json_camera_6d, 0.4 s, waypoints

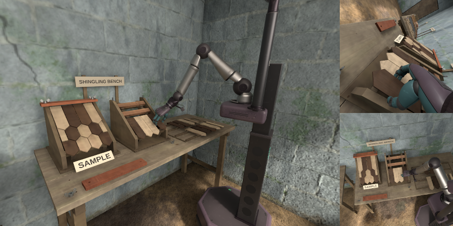R -80 69 1210, -33 79 52, -71 15 -69, 53, tips 15 12 124, 24 80 125, 6 80 125, -10 43 56, -22 42 51. Base. Camera 1264, 4 -97 -25
{"arm": {"position": [-0.080, 0.069, 1.210], "rotation": [0.624, 0.592, -0.510, -0.709, 0.154, -0.688], "gripper": 0.053, "thumb": [0.015, 0.012, 0.124], "index": [0.024, 0.080, 0.125], "middle": [0.006, 0.080, 0.125], "ring": [-0.010, 0.043, 0.056], "little": [-0.022, 0.042, 0.051]}, "base": [0.000, 0.000, 0.000]}

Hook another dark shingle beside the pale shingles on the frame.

{"arm": {"position": [-0.079, 0.072, 1.209], "rotation": [0.624, 0.592, -0.510, -0.709, 0.155, -0.688], "gripper": 0.062, "thumb": [0.015, 0.007, 0.125], "index": [0.024, 0.086, 0.125], "middle": [0.006, 0.086, 0.125], "ring": [-0.010, 0.042, 0.056], "little": [-0.021, 0.042, 0.051]}, "base": [0.000, 0.000, 0.000]}
